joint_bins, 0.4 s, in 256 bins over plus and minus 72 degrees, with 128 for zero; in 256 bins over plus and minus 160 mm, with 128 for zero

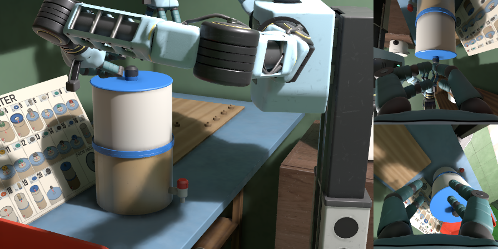R joints 141 34 -108 113 -47 86 127, 352 -82 383, 1 1 -100, -56 83 0, 48, tips 19 -32 131, 19 32 131, -19 32 131, -19 -32 131. L joints 117 70 -110 94 -27 83 12, 439 218 373, -14 -81 -57, 98 -18 0, 0, tips 1 -1 133, 19 -13 105, -19 -13 106, -19 13 106. Torso joints 791. Base. Camera 169 1370 640, 8 -95 -31, -100 -8 1

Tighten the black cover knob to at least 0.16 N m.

128 131 128 130 128 128 128 112 128 128 128 128 128 128 128 128 128 128 128 128 128 128 128 128 128 128 128 0 128 128 128 128 128 128 128 128 128 128 128 128 128 128 128 128
